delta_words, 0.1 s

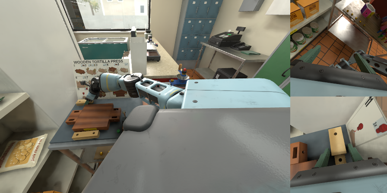R -436 499 534, -64 77 -5, -8 0 100, 58. L -162 629 -243, -20 67 71, 88 -20 43, 110. Base. Head -66 40. Camera 1346, 0 64 77, 100 0 0

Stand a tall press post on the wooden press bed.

R right 0 close 40 L right 0 B500500500
